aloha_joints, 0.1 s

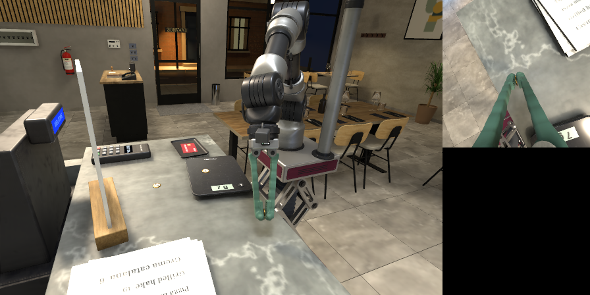R joints -45 33 3 90 16 35 145, 455 508 58, 11 41 -91, 94 -33 -3, 1. Torso joints 319. Camera 704 873 400, -34 -85 -41, -93 36 3
[-0.777, 0.570, 0.051, 1.571, 0.275, 0.618, 2.535, 0.01, 0.319]

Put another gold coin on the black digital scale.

[-0.756, 0.504, 0.035, 1.653, 0.249, 0.608, 2.493, 0.00, 0.319]
